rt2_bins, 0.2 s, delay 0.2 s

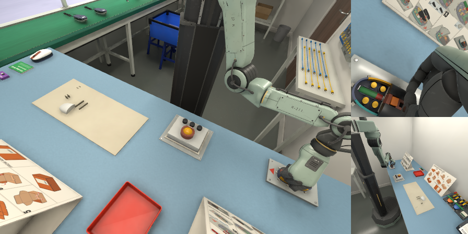R 503 341 50, -23 11 -97, 81 -53 -25, 0, tips 22 48 128, 25 63 130, 8 54 77, -14 51 69. Base. Camera 746 -151 621, -64 6 -76, -4 99 11

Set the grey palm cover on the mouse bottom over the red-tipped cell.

0 128 128 128 125 122 128 255 128 128 128 128 128 128 128 128 128 128 128 128 128 128 128
